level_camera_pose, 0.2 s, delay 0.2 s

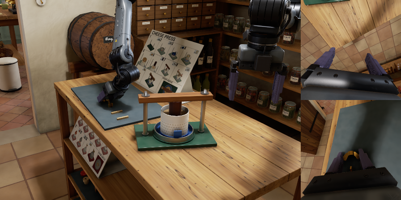R -196 547 1261, -55 70 46, 73 14 67, 49. L 259 289 693, 0 100 0, 99 0 -14, 94. Base. Camera 1399, 1 40 92, 100 -1 0
R451637565445570546573514567049 L565572423500600500599500486094 B500500500

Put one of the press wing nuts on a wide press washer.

R457625562450576542575514565039
